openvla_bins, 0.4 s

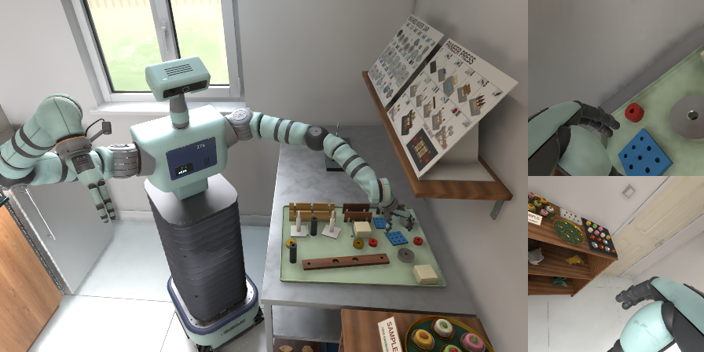R -346 59 709, 4 82 57, 55 46 -70, 81, tips 13 -10 103, 18 89 104, 3 90 105. L 465 185 1140, 3 82 57, -98 13 -14, 70, tips 13 2 105, 20 -81 105, 5 -81 105. Base. Camera 874, -4 -82 -57

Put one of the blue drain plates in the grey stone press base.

128 128 128 128 128 128 255 128 128 128 128 128 128 128 128 128 133 140 138 128 127 128 221 128 128 128 128 128 128 128 128 128 128 128 128
